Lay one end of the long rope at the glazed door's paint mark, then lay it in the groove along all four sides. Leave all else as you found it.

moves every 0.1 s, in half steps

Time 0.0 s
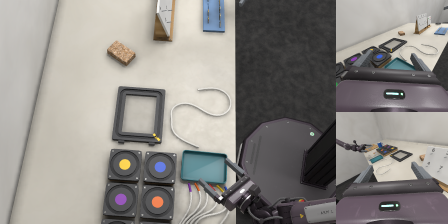C565 R560813513447515417418517555110e658745549 L543829355434516573575521563110e635751309

R502498499 L502498499500500500460
L502498504499498498460
L503498512497496493460
L503498523496494486500
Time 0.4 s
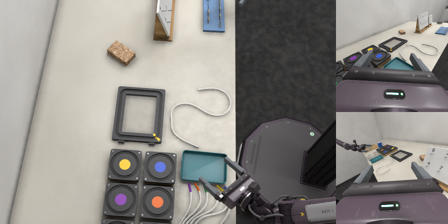C565 R560813513447515417418517555110e657745549 L543829356433518572574520564106e635749308

L502498534494492481460
L502498543491488475460
L501498548490484472460
L503500551487484471469
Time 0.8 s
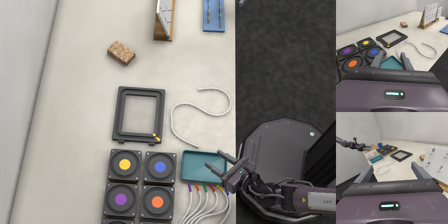C565 R560813513447515417418517555110e657745549 L543829366432538563570510571041e634742305

L504500553487484471500
L505500555487484471500
L503502556487484471500
L504504557485482472500
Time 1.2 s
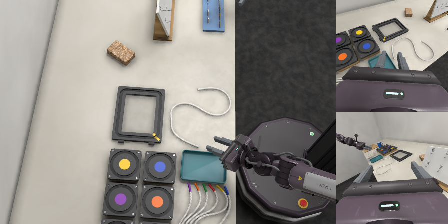C565 R560813513447515417418517555110e658745549 L543830379435558549562502578032e630740304

L505504561483480472500
L504504564484480474500
L506508567485480476500
L504510575484476479500
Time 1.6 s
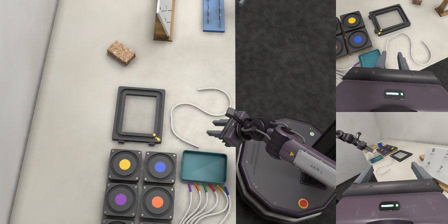C565 R560813513447515417418517555110e658745549 L544832394442575531549502587032e629752310

L504512583483474481500
L505516590485474485500
L507520595487472490500
L509524594493470499500
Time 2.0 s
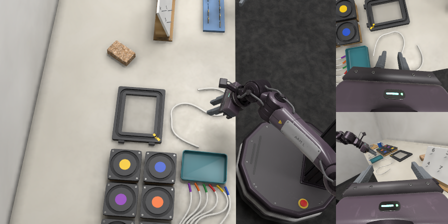C565 R560813513447515417418517555110e658745549 L545836415445583511530507595032e623772330

L511528589496470506500
L510534583498470510500
L510536581503472516500
L510536577506472519500
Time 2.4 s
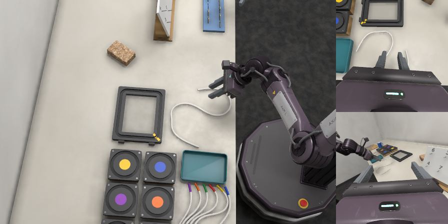C565 R560813513447515417418517555110e658745549 L546844434436577498507509599032e605776351

L509536570509474520500e480516618
L508534558508478518500
L508528542509484516500
L506520528507488512500
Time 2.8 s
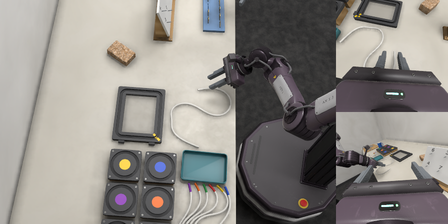C565 R561813513447515417418517555110e658745549 L547851447427568492491502600032e603779374

L505514515505492507500
L503506507503496503500
hold
hold
hold
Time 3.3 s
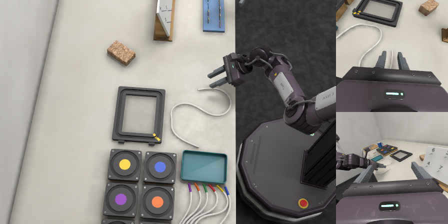C565 R560813513447515417418517555110e658745549 L548852448426567491488500599032e605780379

hold
hold
L503498497
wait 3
L494504496500500500494
L485510496500498500500
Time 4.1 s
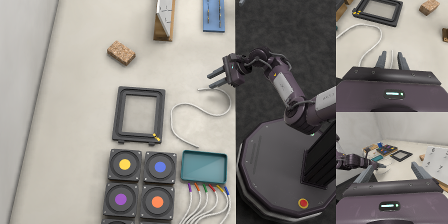C565 R560813513447515417418517555110e658745549 L547853448426567491488500599032e605780379

L477522497
L469532499501496497500
L470534496
L479534496501496497500
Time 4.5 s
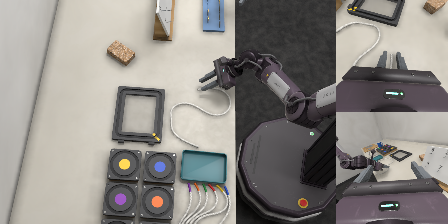C565 R560813513447515417418517555110e658745549 L540860448427568489485500599026e606780383

L487530495501496497500
L492524497501498497500
L498516496
L501508497
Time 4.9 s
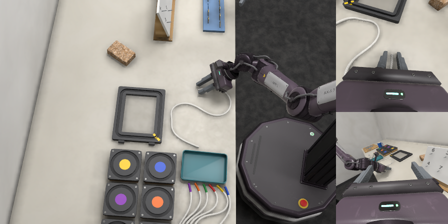C565 R560813513447515417418517555110e658745549 L538865448429569488483500599026e608780388

hold
hold
L502498499502500499474
hold
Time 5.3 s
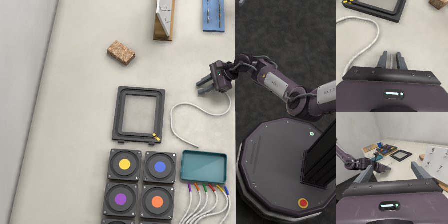C565 R560813513447515417418517555110e658745549 L538866448429569488483500599026e608780388

L501498497500500500500
hold
hold
hold
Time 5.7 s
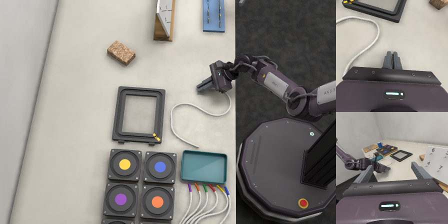C565 R560813513447515417418517555110e658745549 L538866448429569488483500599006e608780388

hold
hold
L501486497
L500470496499500503500
L494446485501502506500
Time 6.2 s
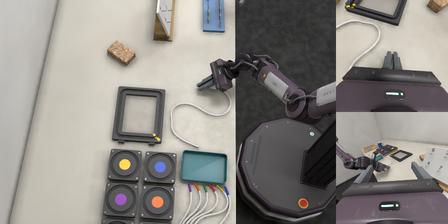C565 R560813513447515417418517555110e658745549 L538861447428568488484500599006e607780386

L488424477501504508500
L479412468500504509500
L473408459498504510500
L469408455498504510500e463478440
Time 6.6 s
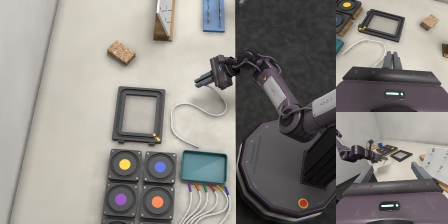C565 R560813513447515417418517555110e658745549 L534845441424564490487499599006e599777371

L466410454500504509500e468474442
L465410450500504509500e468470442
L464410448499504512500
L464414448499504512500
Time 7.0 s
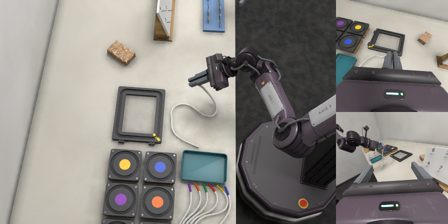C565 R560813513447515417418517555110e658745549 L525823430419558493491499600006e592770357

L464414448500504509500
L464414448500504509500
L464412448500504511500
L465412450500504511500
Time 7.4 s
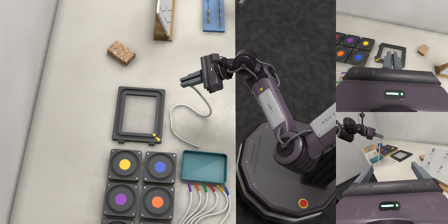C565 R560813513447515417418517555110e658745549 L517804418415552496494498600006e589762343

L466412452500504509500
L466412454500504509500
L467410455500504509500
L468408457500504509500
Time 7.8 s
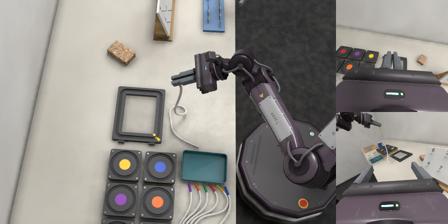C565 R560813513447515417418517555110e658745549 L509784409411547498497499600006e592756331

L471408460500506509500e536500467
L473406464500506511500e536510478
L474402466500504511500e532518493
L476400469500504511500e526528508
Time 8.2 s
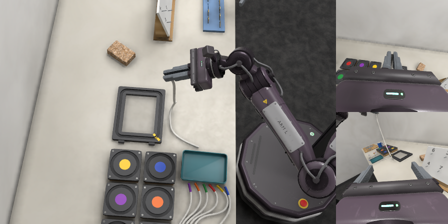C565 R560813513447515417418517555110e658745549 L502763401408540502501499600006e600757325

L480398474500504509500
L484398479500504509500
L486400482500504509500
L490406487500504509500
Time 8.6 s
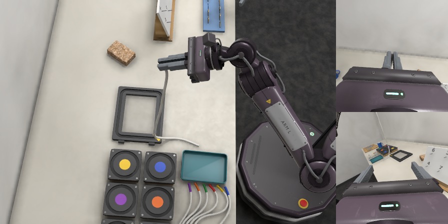C565 R560813513447515417418517555110e658745549 L498741397406534505505500600006e603765333

L496412491500504509500
L499422494
L500432496
L501442497501500502500
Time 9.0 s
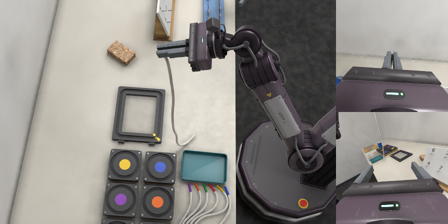C565 R560813513447515417418517555110e658745549 L498727397405531506506500600006e598771348

L501452497
L501464497
L503472497
L503476497
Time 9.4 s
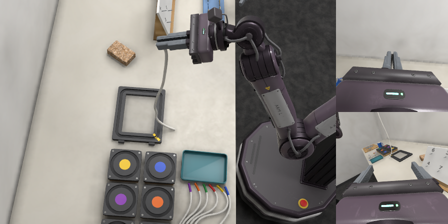C565 R560813513447515417418517555110e658745549 L498718397405531506506500600006e593771357

L503480497
L503484497
L503486497
L503488497
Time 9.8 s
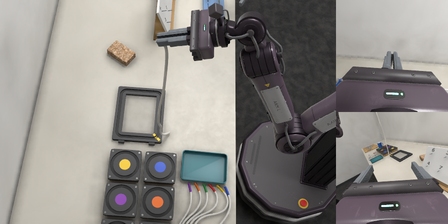C565 R560813513447515417418517555110e658745549 L498714397405530506506500600006e591770360

L503490497
L503492497
L503494497
L503494497
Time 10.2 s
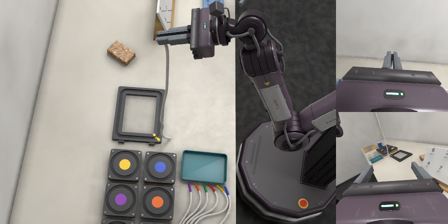C565 R560813513447515417418517555110e658745549 L498713397405530506506500600006e590770362

L502494495
L500494496
L501494497
hold
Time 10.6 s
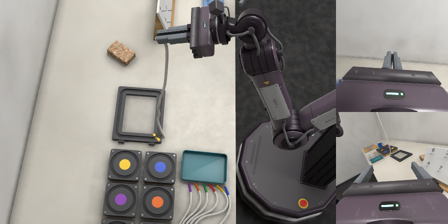C565 R560813513447515417418517555110e658745549 L498712397405530506506500600006e589769363

hold
hold
hold
hold
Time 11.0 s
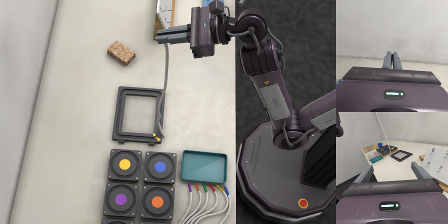C565 R560813513447515417418517555110e658745549 L498712397405530506506500600006e589769363

L503498497
L503496497
L503494497
L503494497
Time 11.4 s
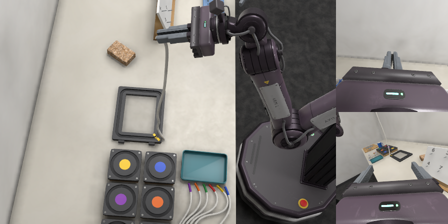C565 R560813513447515417418517555110e658745549 L498711397405530506506500600006e589769363

L503492497
L503488497
L503486497
L503484497
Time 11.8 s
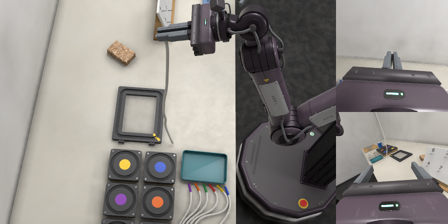C565 R560813513447515417418517555110e658745549 L498709397405530506506500600006e588769366

L503486497
L503488497
hold
hold
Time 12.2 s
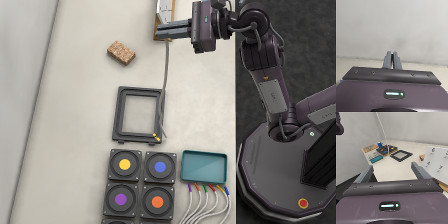C565 R560813513447515417418517555110e658745549 L498707397405530506506500600006e586768368

hold
hold
hold
hold
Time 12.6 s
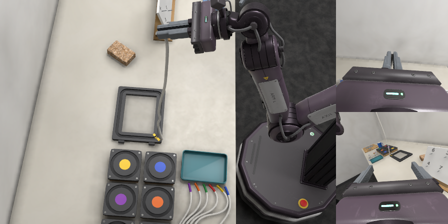C565 R560813513447515417418517555110e658745549 L498707397405530506506500600006e586768367

hold
hold
hold
hold
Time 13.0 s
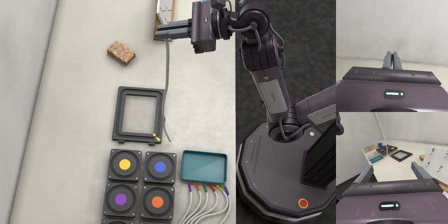C565 R560813513447515417418517555110e658745549 L498707397405530506506500600006e586768367

hold
hold
hold
hold
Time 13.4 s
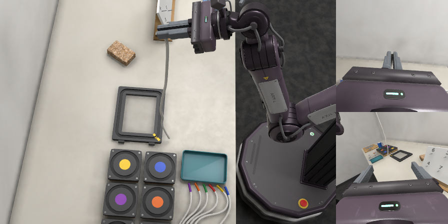C565 R560813513447515417418517555110e658745549 L498707397405530506506500600006e586768367

hold
hold
hold
hold
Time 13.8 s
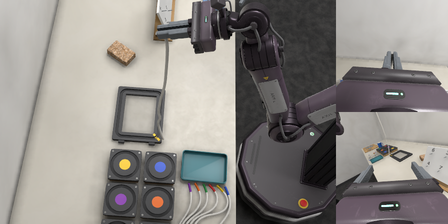C565 R560813513447515417418517555110e658745549 L498707397405530506506500600006e586768367

hold
hold
hold
hold
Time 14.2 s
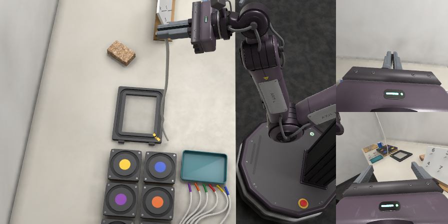C565 R560813513447515417418517555110e658745549 L498707397405530506506500600006e586768367

hold
hold
hold
hold
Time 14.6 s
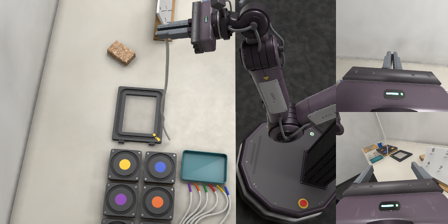C565 R560813513447515417418517555110e658745549 L498707397405530506506500600006e586768367

hold
hold
hold
hold
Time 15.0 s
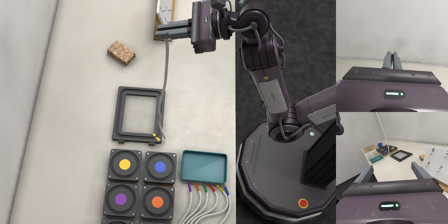C565 R560813513447515417418517555110e658745549 L498707397405530506506500600006e586768367

hold
hold
hold
hold
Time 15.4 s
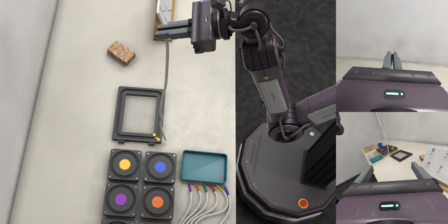C565 R560813513447515417418517555110e658745549 L498707397405530506506500600006e586768367

hold
hold
hold
hold
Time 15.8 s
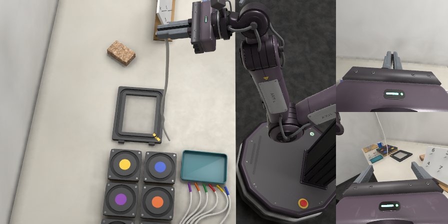C565 R560813513447515417418517555110e658745549 L498707397405530506506500600006e586768367

hold
hold
hold
hold
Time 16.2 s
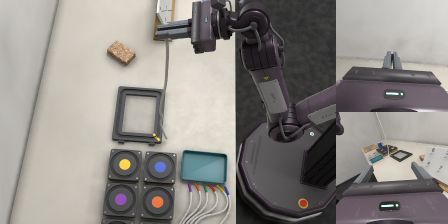C565 R560813513447515417418517555110e658745549 L498707397405530506506500600006e586768367

hold
hold
hold
hold
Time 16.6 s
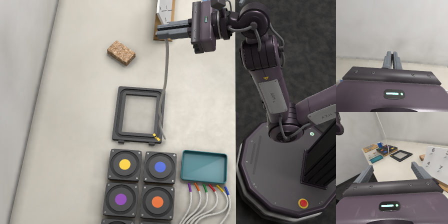C565 R560813513447515417418517555110e658745549 L498707397405530506506500600006e586768367

hold
L502498495
Re498506501 Le493504505
Re502508504 L503498497e489506509
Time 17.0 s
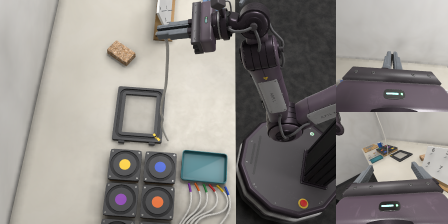C565 R561813513447515417418517555110e658745549 L498707397405531506506500600006e586768368

Re504510505 Le486506508
Re504512505 L503496497e485506511
Re505514507 L503496497e482508514
R503496497e507514506 Le480508513
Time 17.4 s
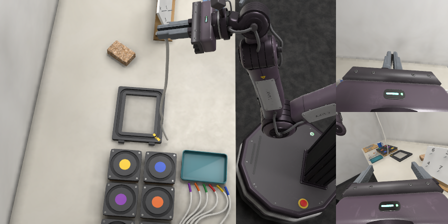C565 R560813513447515417418517555110e660748551 L498707397405530506506500600006e583770372

Re508516508 Le478508514
R502496499e508518508 Le478510514
Re510522507 Le476510515
Re510522507 Le476508515
